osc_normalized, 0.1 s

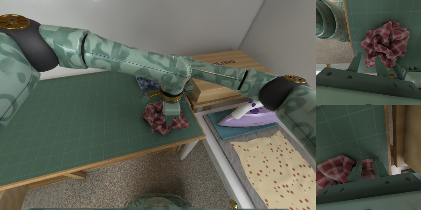R 571 -98 813, 1 0 -100, 25 -97 0, 38. L 423 -40 896, 0 0 -100, 100 0 0, 41. Base. Head 0 52. Camera 177 0 1281, 62 0 -78, 0 -100 0

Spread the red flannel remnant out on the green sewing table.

[-0.005, 0.000, -0.001, 0.000, 0.000, 0.000, 0.43, 0.000, 0.000, 0.000, 0.000, 0.000, 0.000, 0.26, 0.000, 0.000, 0.000, 0.000, 0.000]
